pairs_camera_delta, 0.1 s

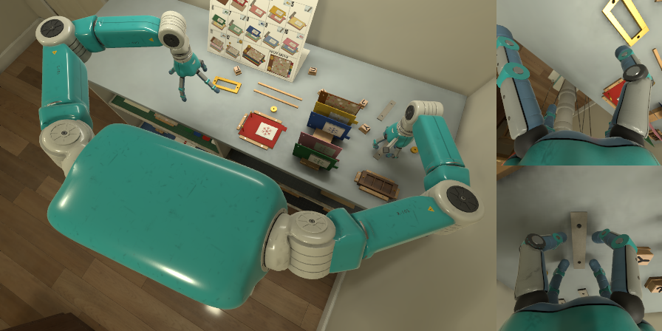R 499 -69 868, 7 35 93, 2 -94 35, 52, tips 0 -33 123, 33 0 123, 0 33 123, -33 0 123. L -188 -287 845, 7 34 94, 46 -84 28, 124, tips 0 69 123, 96 0 109, 0 -69 123, -95 0 110. Base. Camera 845, -6 -34 -94

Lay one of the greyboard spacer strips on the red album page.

R: position x=+0 y=+2 z=+4 grip=+1 thumb thumb_x=+0 thumb_y=+0 thumb_z=+0 index index_x=+0 index_y=+0 index_z=+0 middle middle_x=+0 middle_y=+0 middle_z=+0 ring ring_x=+0 ring_y=+0 ring_z=+0 | L: position x=+0 y=+0 z=+0 thumb thumb_x=+0 thumb_y=+0 thumb_z=+0 index index_x=+0 index_y=+0 index_z=+0 middle middle_x=+0 middle_y=+0 middle_z=+0 ring ring_x=-2 ring_y=+0 ring_z=-1 | base forward=+0 left=+0 turn_left=+0.0
